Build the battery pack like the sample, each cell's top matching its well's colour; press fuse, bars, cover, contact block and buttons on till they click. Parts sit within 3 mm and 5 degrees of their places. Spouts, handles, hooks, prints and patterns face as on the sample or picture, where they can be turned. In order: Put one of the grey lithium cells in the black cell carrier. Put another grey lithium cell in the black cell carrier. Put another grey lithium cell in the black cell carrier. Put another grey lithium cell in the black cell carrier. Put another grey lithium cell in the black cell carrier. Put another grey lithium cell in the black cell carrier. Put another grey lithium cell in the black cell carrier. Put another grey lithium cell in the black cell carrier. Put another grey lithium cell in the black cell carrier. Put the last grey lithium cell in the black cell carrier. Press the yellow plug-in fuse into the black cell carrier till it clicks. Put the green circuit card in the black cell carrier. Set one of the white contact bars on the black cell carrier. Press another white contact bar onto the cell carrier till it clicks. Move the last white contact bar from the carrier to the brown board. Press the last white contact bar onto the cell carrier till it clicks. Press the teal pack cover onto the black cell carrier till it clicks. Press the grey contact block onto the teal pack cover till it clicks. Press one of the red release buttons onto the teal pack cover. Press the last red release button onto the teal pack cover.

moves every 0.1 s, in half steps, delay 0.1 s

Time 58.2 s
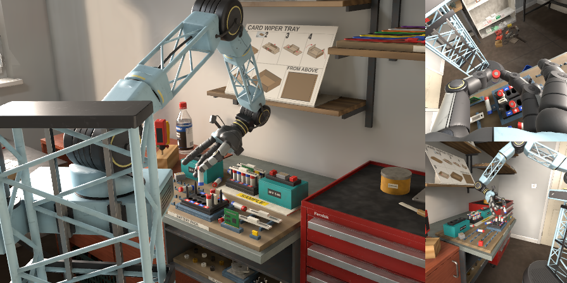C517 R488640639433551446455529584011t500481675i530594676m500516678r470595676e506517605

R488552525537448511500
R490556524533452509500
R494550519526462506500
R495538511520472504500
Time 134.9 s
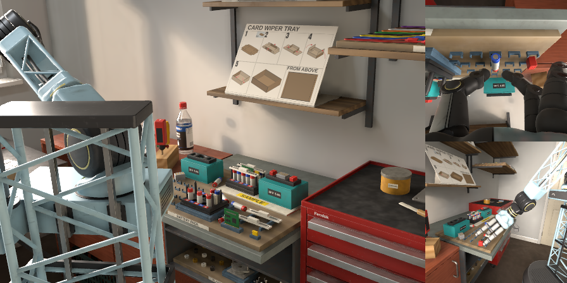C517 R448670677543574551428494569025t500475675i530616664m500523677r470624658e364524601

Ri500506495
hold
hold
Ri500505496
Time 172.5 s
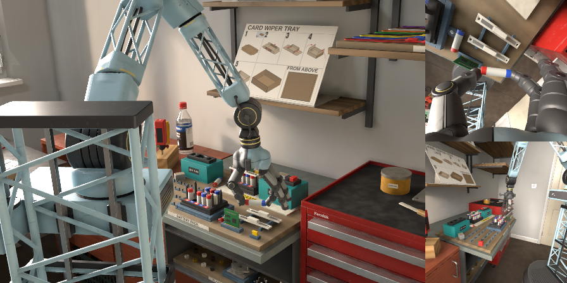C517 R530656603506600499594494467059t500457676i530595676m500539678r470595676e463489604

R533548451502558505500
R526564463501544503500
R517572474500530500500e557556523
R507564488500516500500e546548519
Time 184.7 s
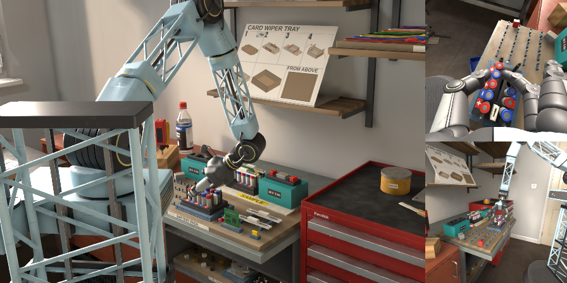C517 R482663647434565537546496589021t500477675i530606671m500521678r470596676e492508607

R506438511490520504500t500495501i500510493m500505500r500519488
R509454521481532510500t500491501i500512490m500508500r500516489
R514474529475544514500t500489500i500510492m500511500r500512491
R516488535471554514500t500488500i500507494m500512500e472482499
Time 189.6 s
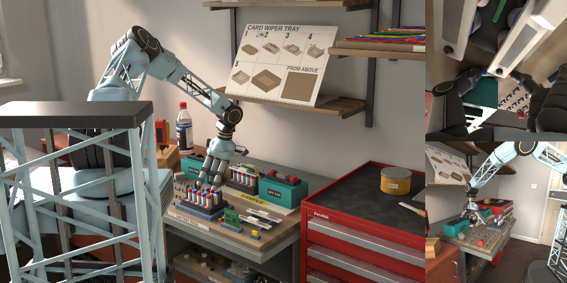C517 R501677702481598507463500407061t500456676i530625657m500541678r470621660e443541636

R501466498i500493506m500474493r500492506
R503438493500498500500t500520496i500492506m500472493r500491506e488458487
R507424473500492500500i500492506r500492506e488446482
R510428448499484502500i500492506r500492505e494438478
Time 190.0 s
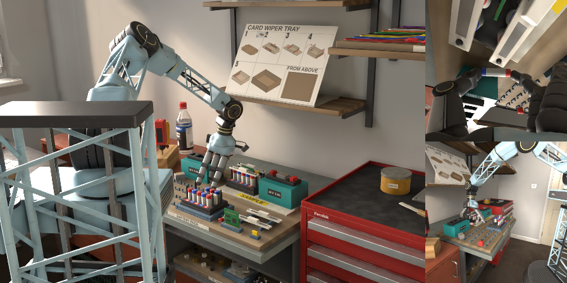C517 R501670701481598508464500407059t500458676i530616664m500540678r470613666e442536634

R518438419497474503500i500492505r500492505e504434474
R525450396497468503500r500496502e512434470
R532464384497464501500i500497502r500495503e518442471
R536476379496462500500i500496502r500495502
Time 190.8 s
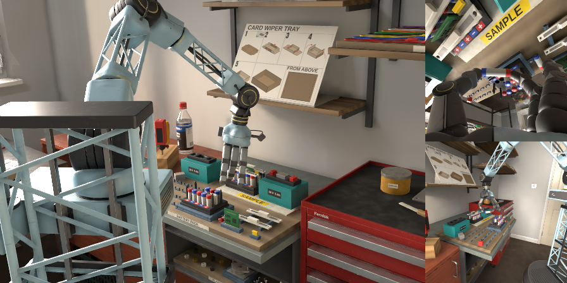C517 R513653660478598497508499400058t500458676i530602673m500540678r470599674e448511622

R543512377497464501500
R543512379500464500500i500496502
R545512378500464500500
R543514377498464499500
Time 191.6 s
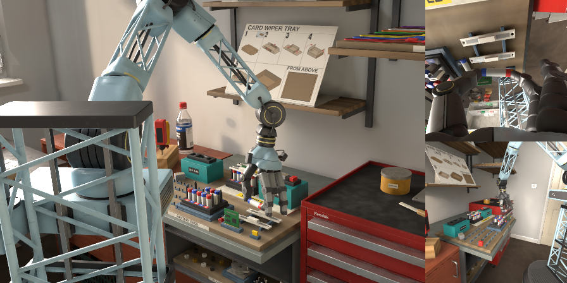C517 R532659608482598487559500419058t500458676i530596676m500540678r470595676e470502613

R525554433498480499500
R515562458498488499500
R506558481498494499500
R502544494t500514497m500478495
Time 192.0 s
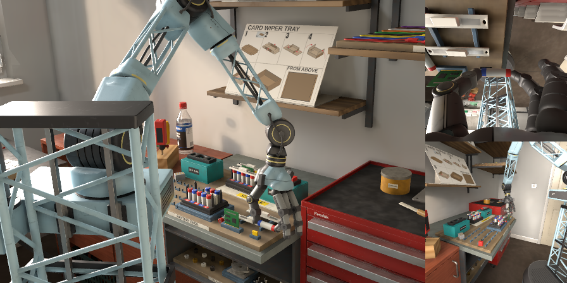C517 R538670592484598485571500429058t500458676i530595676m500540678r470595676e483507611

R500524500501500498500t500505499m500492499
Rt500499500m500501500
hold
R500500500t500499500
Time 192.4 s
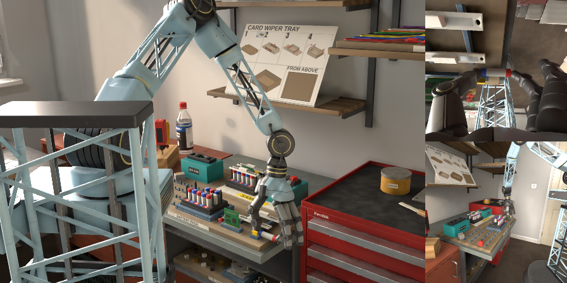C517 R538676591485598484571500430061t500457676i530595676m500541678r470595676e487511612

Rt500499500m500500499
Rt500497500i500502499m500502500r500502499
Rt500493500i500511495m500506500r500511494
Rt500493500i500516491m500507500r500517491
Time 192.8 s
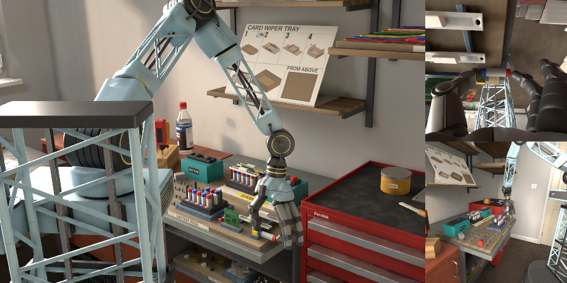C517 R538677591485598484571500430064t500455676i530595676m500543678r470595676e487511612

Rt500495500i500521488m500504500r500517490
Rt500501500i500521485m500499500r500521485
R500478500t500506500m500494500
R501450498499504502500t500510500i500507494m500491500r500510492
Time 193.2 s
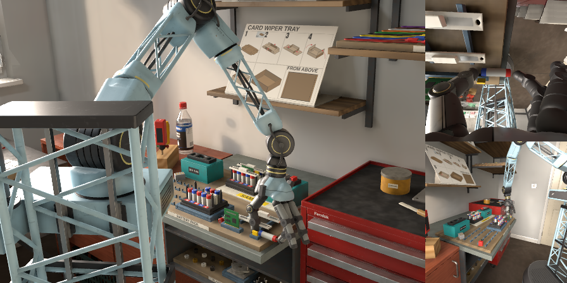C517 R538676591485598484571500430075t500450676i530618663m500548678r470614665e487511612

R502440496500514504500t500512500m500489500
R502450494501526509500t500512500m500488500
R506470491500540515500t500512500m500488500
R506486490501550520500t500512500m500488500e542512487
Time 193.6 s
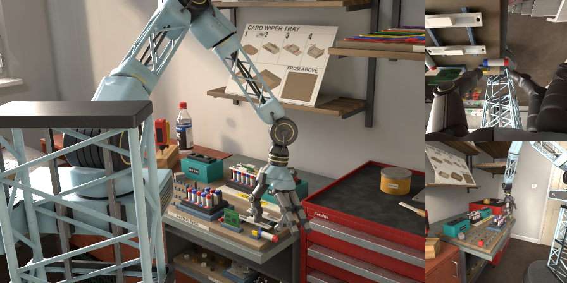C517 R538666591481597486564502423053t500461676i530624658m500537678r470624657e484505609

R505500487502556522500t500503499m500496499e557524487
R505506489502560522500t500501500m500499500e566526481
R507512488502560522500t500502500m500498500e569530478
R507516488504560523500t500503500m500497500e571532475
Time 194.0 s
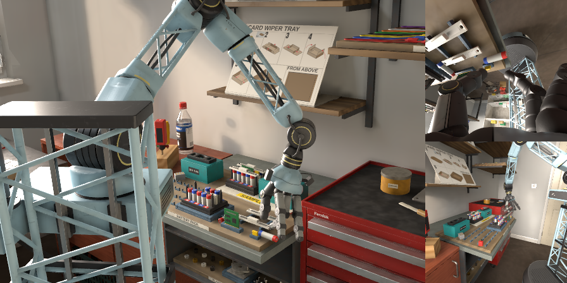C517 R539664589463593498527509404036t500469676i530625657m500528678r470624657e495508606

R508516490504560523500t500509497i500497502m500487496r500495504
R511516489501560524500t500502500i500500499m500499500r500501500
R511518489501558524500t500501500i500501499m500499500
R510520491501558524500t500506499i500498502m500493498r500498502
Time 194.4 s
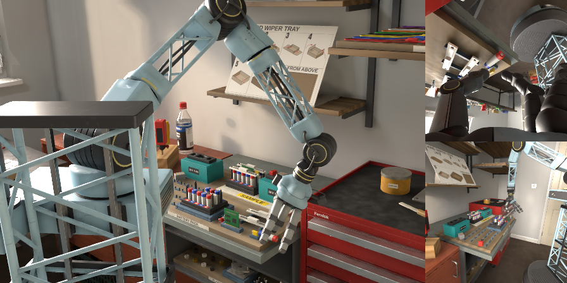C517 R540668587452586518481510402023t500474675i530622659m500520676r470622659e509515601

R509518493502554522500t500500501i500501499m500501501r500501499
R509516493500550522500t500504499i500499501m500495499r500499501
R509512495500540517500t500498501i500502498m500505502r500502498
R506510496502530512500e526520485
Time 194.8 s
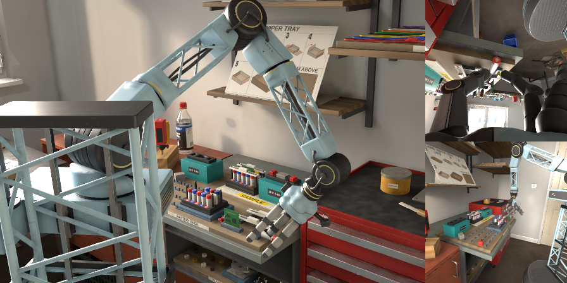C517 R543671586449577538443503418021t500475675i530623658m500520677r470623658e522522594

R503506497501518507500e514512493
Rr500501499
hold
hold
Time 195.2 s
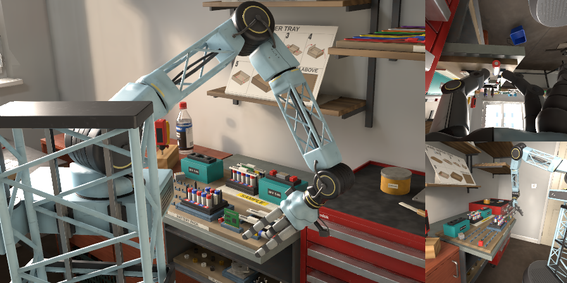C517 R544673586451574546431499428025t500474676i530624657m500523678r470624657e526524591

hold
R498510499
R498522499
R500526500
R500524500t500501500m500499500
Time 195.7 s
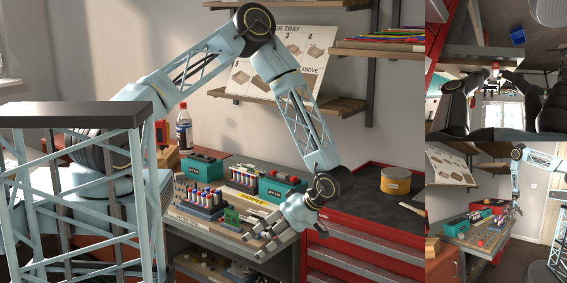C517 R543675585451574546431499427025t500474676i530624657m500523678r470625657e527526591

R500516500t500504500m500496500
hold
Rt500504500m500496500
R500500500t500504500m500496500
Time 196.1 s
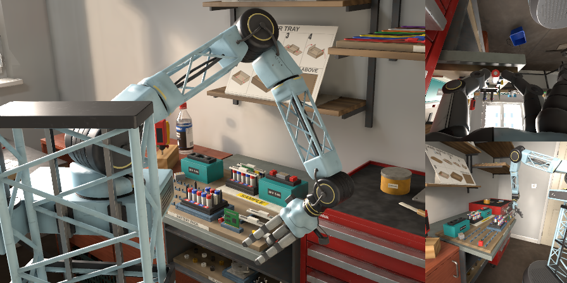C517 R543678586451574546431499427020t500477676i530624657m500521678r470625657e528529592

Rt500504500m500496500
Rt500504500m500496500
Rt500503499i500499501m500495498r500499501
Rt500509496i500495505m500485494r500495504
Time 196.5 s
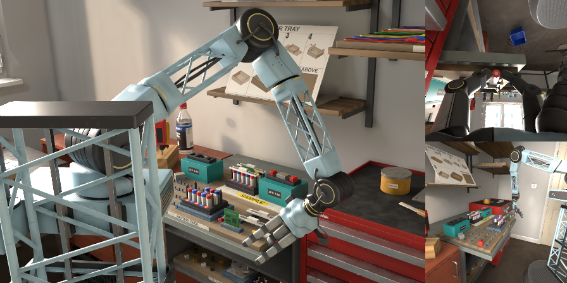C517 R543678586451574546431499427015t500480676i530624657m500518678r470625657e528529592

R500494500t500514494i500493506m500476489r500493506
R497468501t500516493i500493506m500476489r500492506
R497438503503496499500i500492506m500475489r500492506
R490424513511486494500t500516494i500492506r500492506e468436494
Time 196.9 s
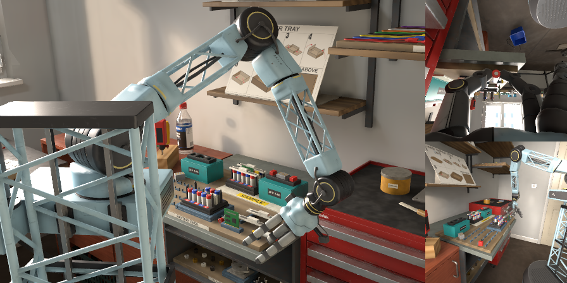C517 R543677586451574546431499427012t500481675i530620661m500516677r470620661e527527591

R483424526520476489500i500492506r500492505e464436494
R477436540526464483500i500492505r500492505
R472450547532456479500i500492505r500492505
R468462552538452476500i500493504r500492505
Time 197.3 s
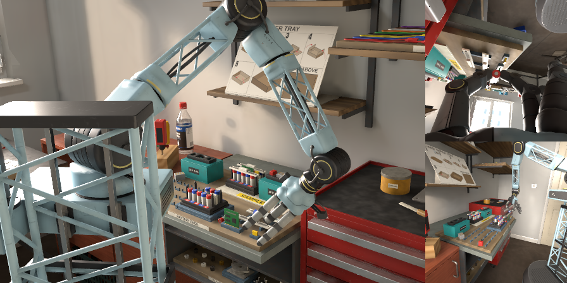C517 R540660591450573547445515418012t500481675i530610669m500516677r470609668e520513590

R467468554538452476500i500493504r500492504
R467470554538452476500i500494503r500492504
R467472554538452476500i500495503r500493504
R467476554538452475500e480480501
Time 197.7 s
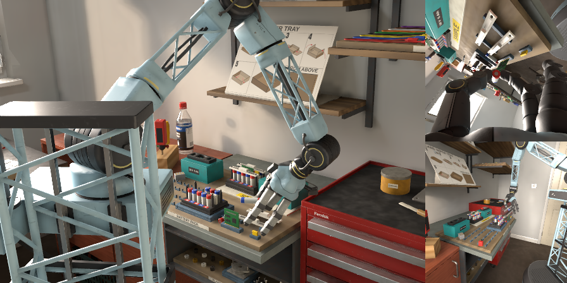C517 R533653602445569547482545413012t500481675i530601674m500516677r470600673e515505588

R468478552538452475500i500497501r500497502e481484503
R466478553539452477500
R463480554539452477500
R461482553540452475500i500498501
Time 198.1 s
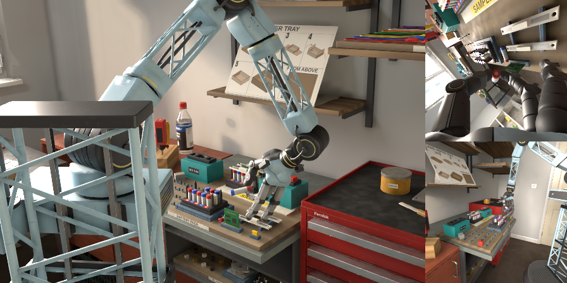C517 R525648614440566546522569431012t500481675i530597676m500516677r470595676e511501588

R459484554540454475500
R457486554540454475500
R455490553542454476500
R452494554541456478500
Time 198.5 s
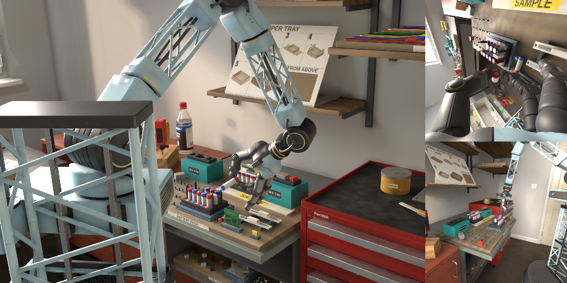C517 R516645625436563544554577467012t500481675i530595676m500516677r470595676e507498588

R451498556541456478500e488502513
R451498556543456479500e488504514
R450498555543456479500
R450498555543456479500
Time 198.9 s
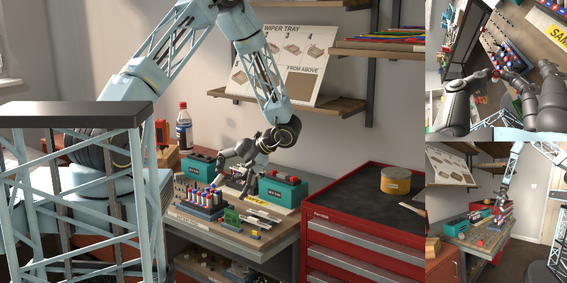C517 R506644637432561541570570512012t500481675i530595676m500516677r470595676e505498590

R451498556544456477500
R451498556544456477500
R455500553543456479500
R461510543541456478500
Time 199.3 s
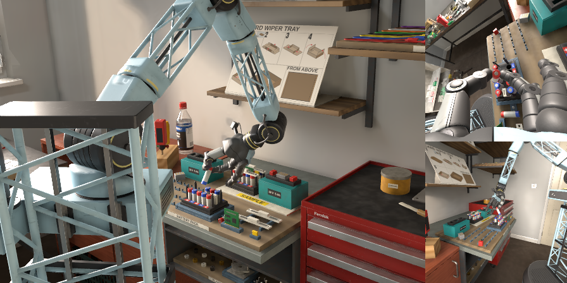C517 R495644649429559537568547556012t500481675i530595676m500516677r470595676e503499592

R471522534539456477500
R484534517535460478500e502524520
R498544504531464478500
R505542493525470482500
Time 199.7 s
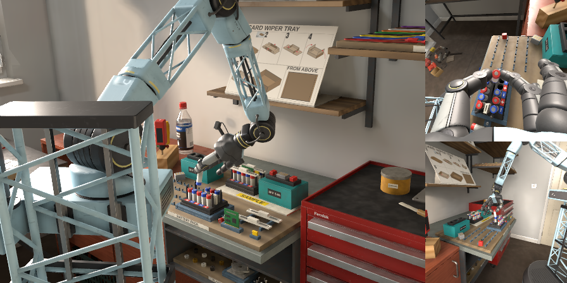C517 R488648656427561531550516585012t500481675i530595676m500516677r470595676e502502596

R507534492519478486500
R505518493
R501506498502498496500
hold
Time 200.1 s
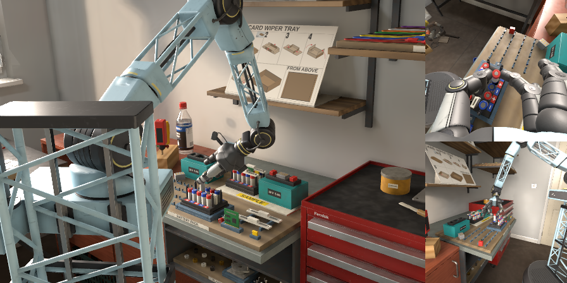C517 R489656654428564528535499594012t500481675i530595676m500516677r470595676e505507598

R500498500
hold
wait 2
R500502500
R502504501501498498500
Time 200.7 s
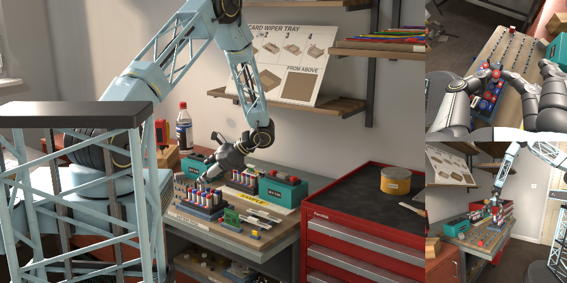C517 R489655655429565528536499593012t500481675i530595676m500516677r470595676e504506598

R502506501500498496500
R502506501500500496500
R501506498
R503508499501500498500
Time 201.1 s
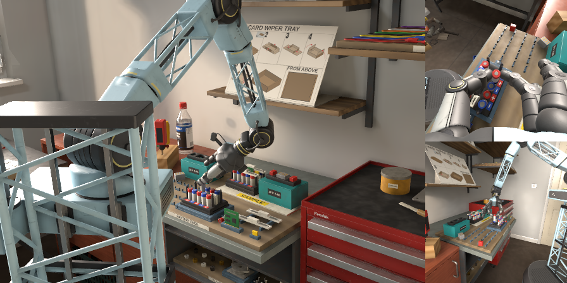C517 R490657655430566527535498594012t500481675i530595676m500516677r470595676e504506598

R502510501
R500510500
R500510500
R500510500
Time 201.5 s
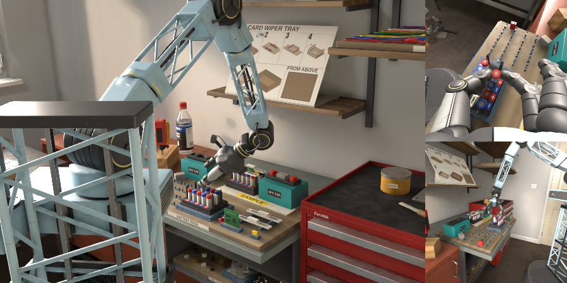C517 R490658655431567527535498594012t500481675i530595676m500516677r470595676e505508599

R500510500
R498510499
R498508499
R500508500
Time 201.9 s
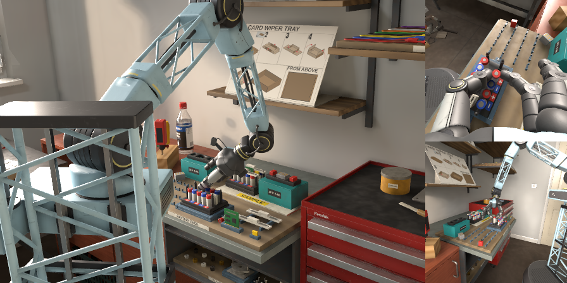C517 R490661655431567527535498594012t500481675i530595676m500516677r470595676e506509599

R500508500
hold
hold
hold
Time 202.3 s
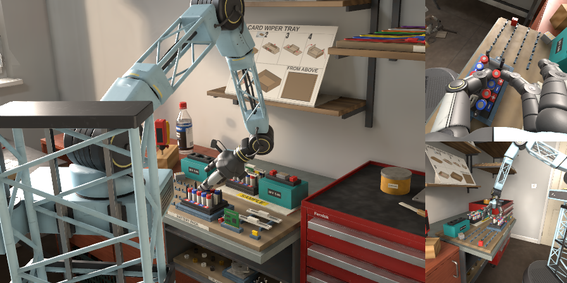C517 R490663655431567527535498594012t500481675i530595676m500516677r470595676e506511600

Rt500508497m500487495
Rt500499500m500499500
Rm500501500
hold
Rt500499500
